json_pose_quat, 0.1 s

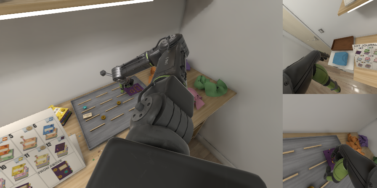R 308 -642 52, 4 4 -100, -1 -100 -5, 18, tips 17 24 106, 17 70 107, 6 43 74, -10 40 66, -21 39 59. L 497 221 524, 0 0 -100, -100 0 0, 96, tips 15 12 123, 21 -106 124, 4 -106 125, -13 -107 122, -28 -104 102. Base. Head -75 45. Camera 43 -81 620, 18 -69 -70, -97 -26 0
{"right": {"position": [0.308, -0.642, 0.052], "rotation": [0.023, -0.999, 0.004, -0.022], "gripper": 0.018, "thumb": [0.017, 0.024, 0.106], "index": [0.017, 0.070, 0.107], "middle": [0.006, 0.043, 0.074], "ring": [-0.010, 0.040, 0.066], "little": [-0.021, 0.039, 0.059]}, "left": {"position": [0.497, 0.221, 0.524], "rotation": [0.001, 0.707, -0.707, -0.001], "gripper": 0.096, "thumb": [0.015, 0.012, 0.123], "index": [0.021, -0.106, 0.124], "middle": [0.004, -0.106, 0.125], "ring": [-0.013, -0.107, 0.122], "little": [-0.028, -0.104, 0.102]}, "base": [0.000, 0.000, 0.000], "head": [-1.309, 0.779]}

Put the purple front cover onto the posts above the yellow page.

{"right": {"position": [0.277, -0.669, 0.045], "rotation": [0.025, -0.997, 0.070, -0.017], "thumb": [0.016, 0.023, 0.106], "index": [0.016, 0.071, 0.108], "middle": [0.006, 0.043, 0.073]}}
